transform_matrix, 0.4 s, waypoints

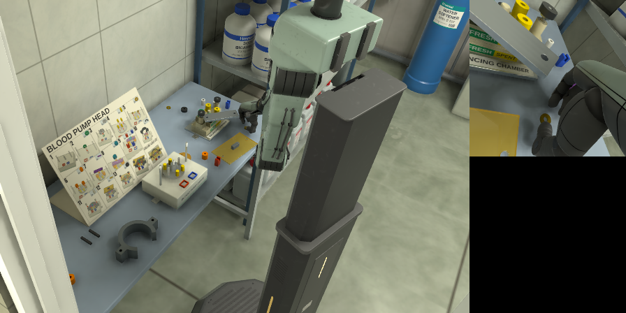R 525 -347 9, 2 0 -100, 96 -27 2, 16, tips 22 31 129, 23 81 130, 8 53 90, -13 48 80. Base. Camera -517 806 1257, 50 -54 -68, -66 -75 10
matrix: 0.267 0.963 0.019 0.525 0.964 -0.267 0.000 -0.347 0.005 0.019 -1.000 0.009; gripper: 0.016; thumb: 0.022 0.031 0.129; index: 0.023 0.081 0.130; middle: 0.008 0.053 0.090; ring: -0.013 0.048 0.080
base: 0.000 0.000 0.000

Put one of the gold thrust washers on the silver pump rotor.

matrix: 0.268 0.963 0.021 0.525 0.964 -0.268 -0.001 -0.348 0.004 0.020 -1.000 -0.003; thumb: 0.023 0.032 0.128
